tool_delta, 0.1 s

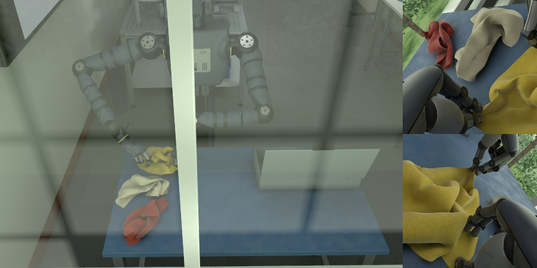R -293 1253 1438, 17 98 -9, 85 -20 -50, 38, tips 15 21 124, 23 74 126, 7 74 125, -10 41 66, -21 39 60. L -122 1219 1377, 0 100 0, 56 0 83, 0, tips 15 -37 125, 24 -47 125, 5 -45 124, -10 -43 56, -22 -42 51. Base. Camera 1272, -1 60 80, 100 2 0

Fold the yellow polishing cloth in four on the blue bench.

R500499501500500500506t499494501i500500500m500500500r500500500l500500500 L500500500t504467485i495513494m499512493r500500500l500500500 B500500500
